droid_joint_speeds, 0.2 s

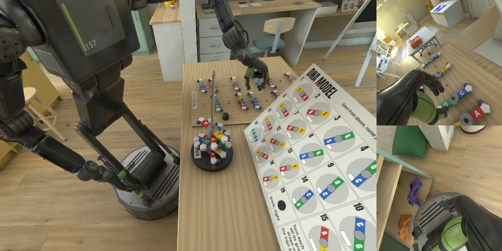R joints -34 18 -16 75 69 -20 39, 121 -143 545, 10 87 -48, 43 -47 -77, 96, tips 15 -12 123, 21 106 124, 4 106 125, -13 107 122, -28 104 102. L joints 89 63 -118 106 37 -54 97, 504 337 876, 4 -7 -100, -90 -43 -1, 30, tips 15 -24 125, 24 -69 125, 6 -69 125, -10 -40 66, -22 -39 60. Torso joints 461. Base. Camera 620 -331 1307, -41 57 -71, 85 52 -8

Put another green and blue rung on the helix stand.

[0.00, 0.00, 0.00, 0.00, 0.00, 0.00, 0.00, 0.00, 0.000, 0.000, 0.000, 0.000, 0.000, 0.000, 0.000, 0.000, 0.000, 0.000, 0.000, 0.000, 0.000, 0.000, 0.000, -0.12, -0.01, 0.03, -0.08, -0.08, -0.12, 0.27, 0.69, 0.000, 0.000, 0.000, 0.000, 0.000, 0.000, 0.000, 0.000, 0.000, 0.000, 0.000, 0.000, 0.000, 0.000, 0.000, 0.000, 0.000, 0.000, 0.00]
